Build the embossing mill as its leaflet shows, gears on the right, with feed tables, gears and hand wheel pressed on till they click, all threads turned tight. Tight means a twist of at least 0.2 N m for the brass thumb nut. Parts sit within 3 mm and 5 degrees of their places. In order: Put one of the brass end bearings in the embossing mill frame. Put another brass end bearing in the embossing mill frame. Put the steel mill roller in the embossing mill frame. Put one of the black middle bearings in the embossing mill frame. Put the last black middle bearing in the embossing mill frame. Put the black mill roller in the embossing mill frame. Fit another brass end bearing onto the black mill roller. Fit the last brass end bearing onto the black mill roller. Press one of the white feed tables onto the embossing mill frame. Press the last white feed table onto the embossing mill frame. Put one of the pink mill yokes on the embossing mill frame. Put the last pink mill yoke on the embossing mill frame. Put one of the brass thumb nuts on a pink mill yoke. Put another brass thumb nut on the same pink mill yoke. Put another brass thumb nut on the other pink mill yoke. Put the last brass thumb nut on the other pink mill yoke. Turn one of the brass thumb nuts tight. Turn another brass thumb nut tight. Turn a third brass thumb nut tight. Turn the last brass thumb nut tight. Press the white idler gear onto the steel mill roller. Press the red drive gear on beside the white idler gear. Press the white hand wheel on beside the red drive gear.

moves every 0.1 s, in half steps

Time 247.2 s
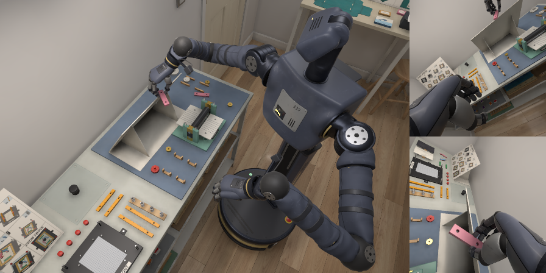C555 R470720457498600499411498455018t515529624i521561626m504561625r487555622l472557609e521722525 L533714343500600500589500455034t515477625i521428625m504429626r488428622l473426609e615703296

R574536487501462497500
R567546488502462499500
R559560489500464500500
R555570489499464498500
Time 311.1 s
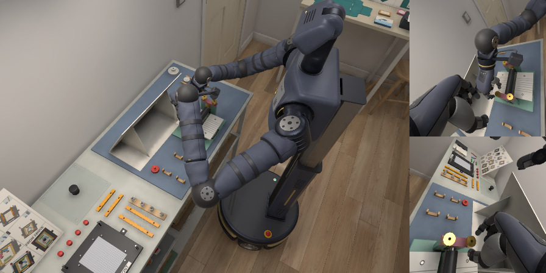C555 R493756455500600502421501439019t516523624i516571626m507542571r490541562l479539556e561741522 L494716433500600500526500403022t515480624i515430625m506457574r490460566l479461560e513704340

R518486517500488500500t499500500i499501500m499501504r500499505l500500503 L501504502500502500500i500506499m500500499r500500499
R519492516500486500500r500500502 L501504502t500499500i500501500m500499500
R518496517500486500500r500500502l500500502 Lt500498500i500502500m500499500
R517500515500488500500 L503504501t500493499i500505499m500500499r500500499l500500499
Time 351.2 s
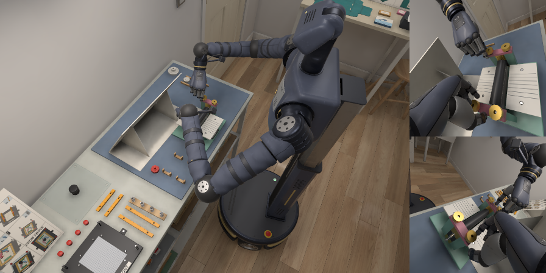C555 R510763493500600500492500400018t515524625i515570625m506543574r490540566l478539560e579732549 L496763455500600500518500402018t514476625i515429625m507457574r490460566l479461559e516724352

R526500463i500498500 L465498531i500503500
R557500485 L445500499i500501500
R551500518i501500500 L459498467t497496499
R520500539t506506499i500500499 L491498452t495492499
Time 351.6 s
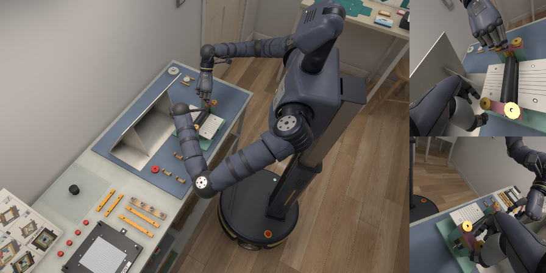C555 R519763493500600500492500400019t514523625i516570626m506543574r490540566l478539560e584733551 L489763453500600500518500402019t515477624i515430625m507457574r490460566l479461559e514722355

R472500537 L535502469500500500500t499497500
R443500515t501500500i499500500 L556502501
R448500483t499499500 L546504533t500501500
R482502460i499493500 L509502548i502509499
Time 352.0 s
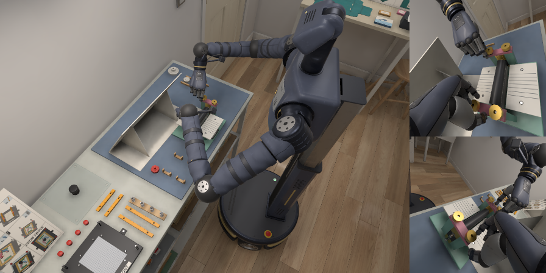C555 R510763493500600500492500400018t515524624i515571625m506543574r490540566l478539560e579732549 L496763455500600500519500402018t514476625i515429625m507457574r490460566l479461559e516724352

R528500463i500498500 L465498531i500503500
R559498485 L444500499i500501500
R551500518t503502500 L458498465
R518500540t505506500 L491498452t495492499i500499500
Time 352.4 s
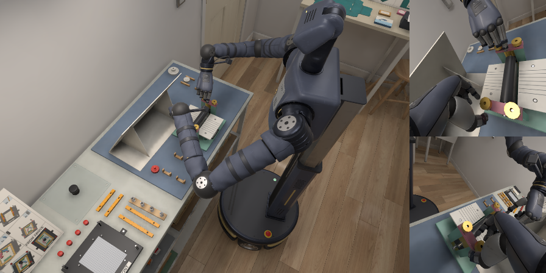C555 R519763493500600500492500400019t514523624i515570625m506543574r490540566l478539560e584733551 L489763453500600500519500402019t515478625i515431625m507457574r490460566l479461559e514723355

R472500537 L535502469t499497500
R443500515t501501500 L556500501
R448500483 L544502534i501505499
R480502461i500494499 L507502549i502510499
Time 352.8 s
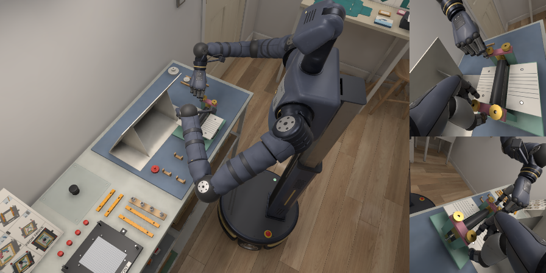C555 R510763493500600500492500400018t515524624i515570626m506543574r490540566l478539560e579732549 L496763455500600500519500402018t514476625i515429625m507457574r490460566l479461559e516724352

R528500463 L465500531i500503500
R559498485t500499500 L444500499
R551500518t503502500 L459498467
R518500540 L494498453t495493499
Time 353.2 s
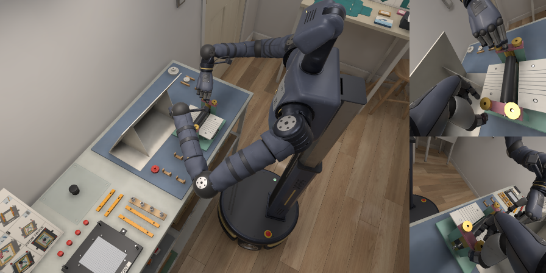C555 R518763492500600500492500400020t514522625i515569625m506543574r490540566l478539560e584733551 L488763454500600500519500402020t515478625i515430626m507457574r490460566l479461559e514723355

R472500537 L535502469
R443500515 L556502501
R448500483 L544502534t501500500e495506519
R482502460 L506502547i502509499
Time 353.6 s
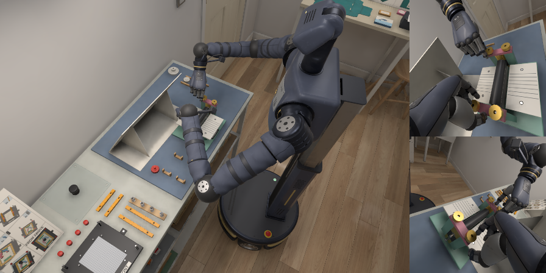C555 R510763493500600500492500400018t515524624i515570625m506543574r490540566l478539560e579732549 L496763455500600500519500402018t515476625i515430626m507457574r490460566l479461559e516724352

R528500463 L465500531i501503500
R559500485 L445500499i500500499
R551500518 L458498465t496497499i500499500
R518500540t505506499 L491498452t492493499
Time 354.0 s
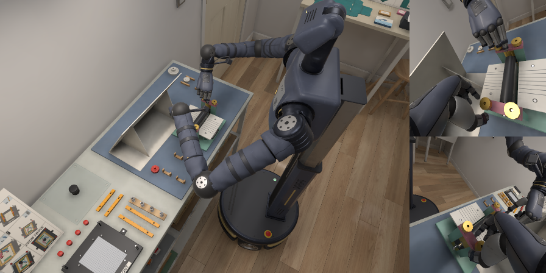C555 R519763493500600500492500400019t515523625i515570625m506543574r490540566l478539560e584733551 L489763453500600500519500402019t516477625i515430625m507457574r490460566l479461559e514723355

R470500538t501502500 L533502469t497497499
R443500515 L556502501t500499500
R448500483 L544504534t501500500i501505499
R482500460 L507502549i501509499
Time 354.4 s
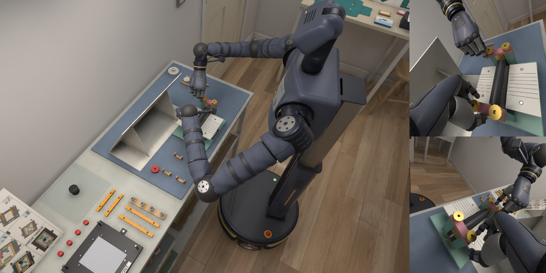C555 R510763493500600500492500400018t515524625i515570625m506543574r490540566l478539560e579732549 L496763455500600500519500402018t515476624i515429625m507457574r490460566l479461559e516724352

R528500463 L465498531
R557500485 L444500499i500501500
R551500518 L458500465i500499500
R518500540t506506499 L491498452t493492499i500499500
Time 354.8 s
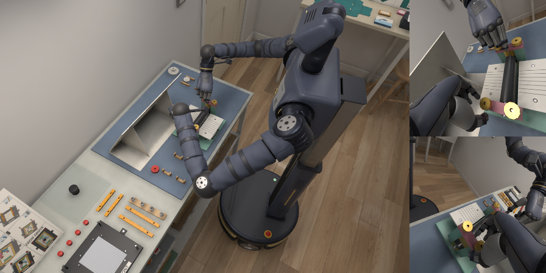C555 R519763493500600500492500400019t515523625i515570625m506543574r490540566l478539560e584733551 L489763453500600500519500402019t515477625i515430625m507457574r490460566l479461559e514723355

R472500537t502502499 L535502469t498497499
R443502515t500501500 L556500501t500499500
R448500483t499499500 L544504534
R482500460 L507502549t501501500i502509499
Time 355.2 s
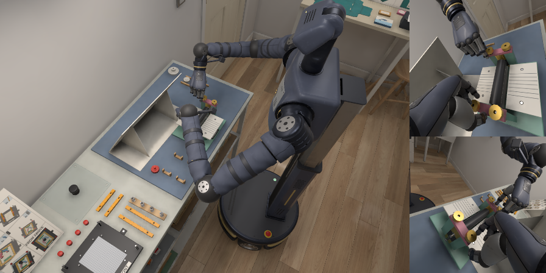C555 R511763494500600500492500400018t515524624i515571625m506543574r490540566l478539560e579732549 L496763453500600500519500402019t515476624i515428625m507457574r490460566l479461559e516724352

R528500463 L465500531i500503500
R556500484 L448498504
R533500508t503503500 L475498486t501492499
R498500520t506507500 L516496481t500491499
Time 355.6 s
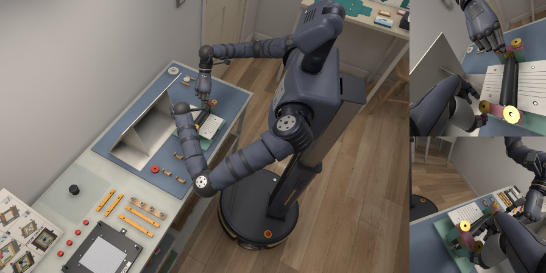C555 R516763492500600500492500400020t514522624i515570625m506543574r490540566l478539560e583733550 L490763455500600500518500402020t515478624i515430625m507457574r490460566l479461559e514724356

R483500518t503506500 L524500484t501494500
R490500506t501501500 Lt500497500
Lt500501500
Rt499499500 Lt499502500
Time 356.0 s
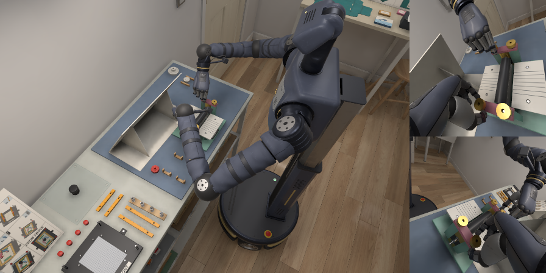C555 R514763493500600500492500400017t516524624i515570625m506543574r490540566l478539560e582732550 L492763454500600500519500402016t515474624i515430625m507457574r490460566l479461559e516724354

Rt499499500
L502498499
R510498504 L494498490t500501500
R526496517 L479496476e499484481
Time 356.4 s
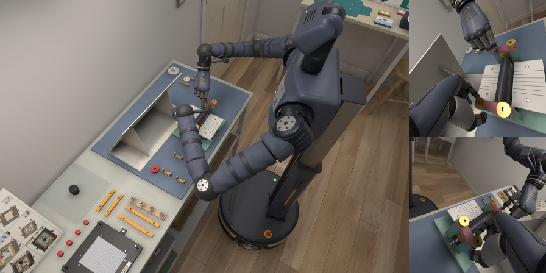C555 R515763494500600500492500400018t515524624i515570625m506543574r490540566l478539560e583732551 L492763453500600500518500402017t515475624i515430625m507457574r490460566l479461559e516724353

R513496521 L495496476
R469498515 L536498494
R448500495 L551500520
R461500468i499493499 L529502544i502509499
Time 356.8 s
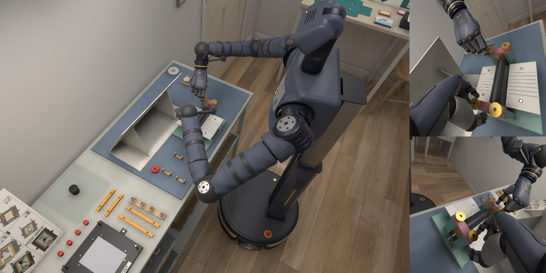C555 R511763495500600500492500400019t515524624i515571625m506543574r490540566l478539560e580732550 L497763453500600500519500402019t515476624i515428626m507457574r490460566l479461559e516723351

R504500457 L482500542i501506499
R545500473i500499500 L448500517i500501500
R557500503 L450498484
R539500532t506505500 L474496457t494494499
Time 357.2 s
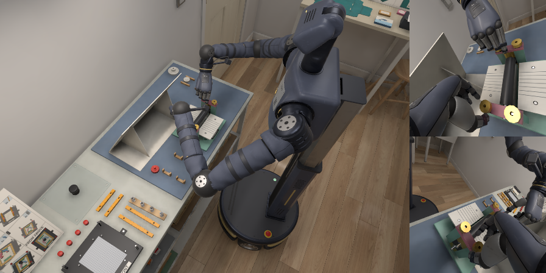C555 R518763492500600500492500400020t514522625i515570625m506543574r490540566l478539560e583733551 L488762455500600500519500402020t516479624i515430626m507457574r490460566l479461559e514723356

R496500543 L515498457t497494499
R453500528t501501500 L552502483t499498500
R442500496 L552502517
R459500469 L529504544t501501500i502509499
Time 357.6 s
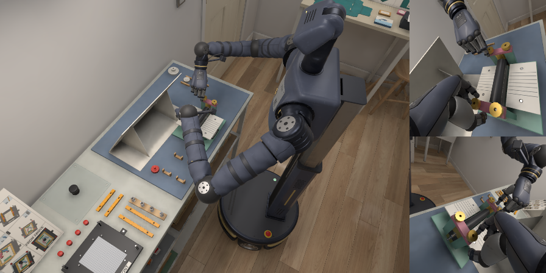C555 R511763494500600500492500400018t515524625i515571625m506543574r490540566l478539560e580732550 L496763453500600500519500402018t514476624i515428626m507457574r490460566l479461559e516724351

R505500459 L485500543i501506499
R547500472 L450498516i500501500
R559500502 L449498482
R539500532t505505500 L471496456t493494500
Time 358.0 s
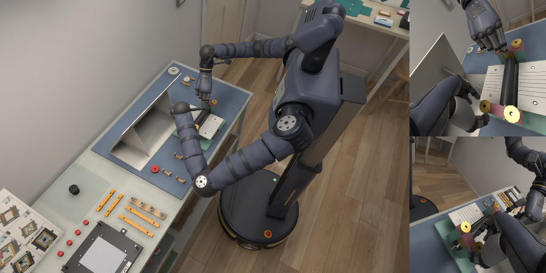C555 R519763492500600500492500400020t514522625i515570625m506543574r490540566l478539560e583733550 L489762454500600500519500402020t517479624i515430626m507457574r490460566l479461559e514723356

R494500543 L515500457t496494500
R453500528 L552502483t499498500
R445500497 L552502517
R459500469 L529504544t501501500i502509499
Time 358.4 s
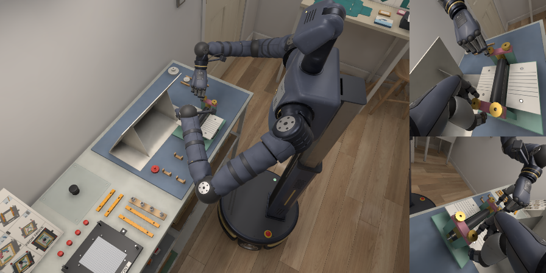C555 R511763495500600500492500400018t515524625i515571625m506543574r490540566l478539560e580732550 L496763453500600500519500402018t515475624i515428626m507457574r490460566l479461559e517724351

R504500457 L485500543i501507499
R547500472 L448498517i500501500
R560500504 L448498483
R541500533 L473498455t493494499e505484464
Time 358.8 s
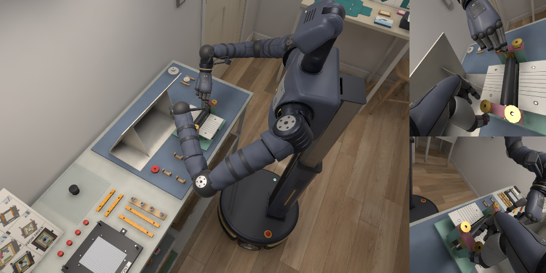C555 R519763492500600500492500400019t514522625i515570625m506543574r490540566l478539560e583733551 L488763455500600500519500402020t516479625i515430626m507457574r490460566l479461559e514723356

R496498543 L517500456t496494499
R453500528 L552500483t499498500
R442500496 L553500519
R459500469 L532504547t501501500i502509499
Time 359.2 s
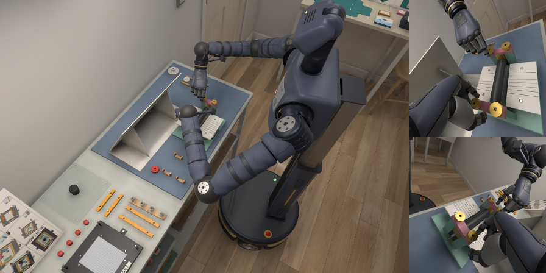C555 R512762495500600500492500400019t515524625i515572626m506543574r490540566l478539560e580732550 L496763452500600500519500402020t514476624i514426626m507457574r490460566l479461559e516723351

R505500459 L485500543i501507499
R547500472 L450498516i500502500
R559500502 L455498490t499499500i500499500
R539500532 L492496480t494494499i500499500
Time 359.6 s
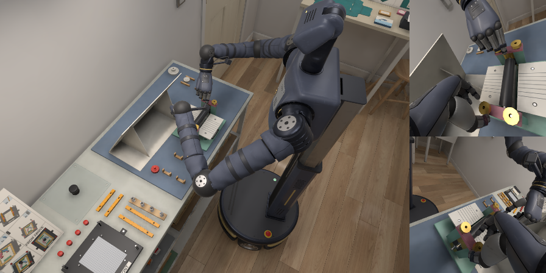C555 R519763492500600500492500400019t514522625i515570625m506543574r490540566l478539560e583733551 L490762456500600500519500402021t516480625i515430626m507457574r490460566l479461559e514723356

R494500543 L518498482t495492499
R451500529 L516502491t499497500
R442500496 Lt501500500
R459500467 L497502499t501501500
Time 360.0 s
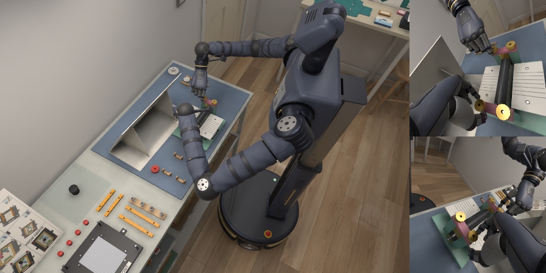C555 R511763494500600500492500400018t515524625i515571625m506543574r490540566l478539560e580732550 L493762454500600500519500402017t515476624i515430625m507457574r490460566l479461559e515723354

R502502458
R547500472
R552498496
R517498515
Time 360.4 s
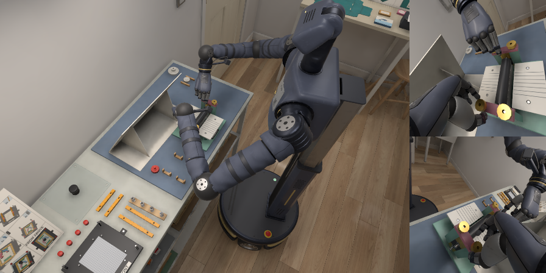C555 R517763491500600500492500400020t514521625i515570625m506543574r490540566l478539560e582733550 L493762454500600500518500402018t515476624i515430625m507457574r490460566l479461559e515723354

R485498521t504506499
Rt501502499
hold
hold
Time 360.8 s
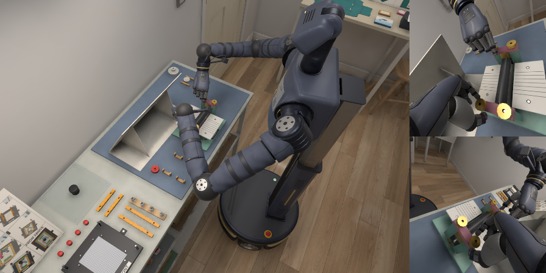C555 R514763493500600500492500400017t516525624i515570625m506543574r490540566l478539560e582732550 L492763454500600500518500402018t515476624i515430625m507457574r490460566l479461559e515723354

Rt500499500
hold
hold
R496502502496500500500 L499502498504500500500
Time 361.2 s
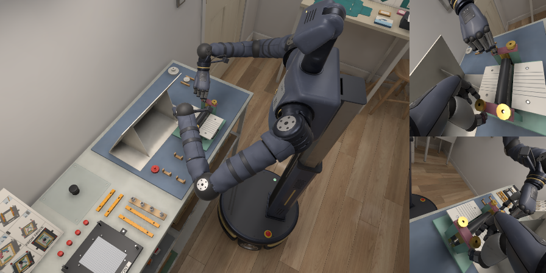C555 R515762493500600500492500400018t516524624i515570625m506543574r490540566l478539560e582732550 L492762454500600500518500402018t515476624i515430625m507457574r490460566l479461559e515723354

R499502503492500501500 L499502498507500501500
R501502502 L502502499
L503500501
hold
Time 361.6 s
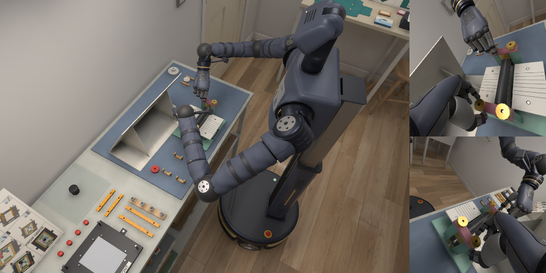C555 R514763493499600497492497400018t516524624i515570625m506543574r490540566l478539560e583733550 L493763454499600503518503402018t515476624i515430625m507457574r490460566l479461559e516724352

hold
R500500500
hold
Rt500504500i500495500 Lt500495500i500505500
hold
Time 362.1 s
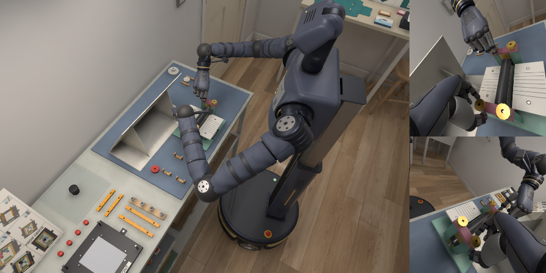C555 R514763493499600497492497400016t516525624i515569625m506543574r490540566l478539560e583733550 L492763454499600503518503402016t515475624i515431625m507457574r490460566l479461559e516724352

Ri500495500 Li500505500
Rt499503501i500500499 Lt500501500i500501500
Rt499499500i500498499 Lt501487497i502514496m500500499r500500499l500500499
Rt501512497i502486496m500500499r500500498l500500499 Lt502474491i504526490m500500497r500500497l500500497
Rt502525491i504473491m500500497r500500497l500500497 Lt504465485i506535483
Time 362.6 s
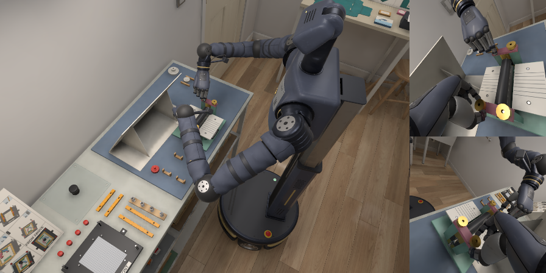C555 R514763493499600497492497400012t515528624i515566625m506543574r490540566l478539559e583733550 L493763454499600503518503402010t515471624i515435625m507457572r490460565l479460558e516724352

Rt503534485i506465484r500500497l501500497 Lm500500497r500500497
Rm500500497r500500497 Lt505466485m500500497r500500497l501499498
Ri507466484m500500497r500500497l501501498 Lm500500497l501499498
Rm500500497r500500497l501500498 Lt505473490i504528489m500500497r500500497l500499498
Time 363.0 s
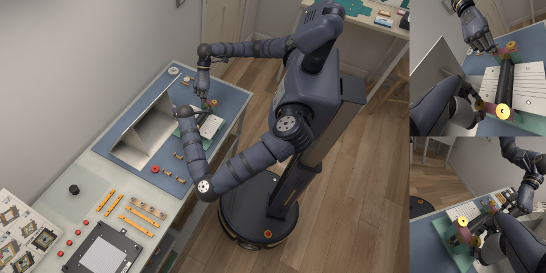C555 R515763493499600497492497400009t516530624i516565625m507543570r490540562l479540556e583733551 L493763454499600503518503402009t514470624i516436625m507456569r490460561l479460555e516724352

Rt503532486m500500497r500500497l500500498 Lt504482494i502520493m500500497r500500497l500500498
Rt502529488i506468486m500500497r500500497l500500498 Lt504485496i502517495m500500497l500500498
Rt501524491i505473489m500500497l500500498 Lt504481494i503520493m500500497r500499497l500500498
Rt502527489i506470487m500500497r500501498l500501498 Lt504477492i504524491l500499498
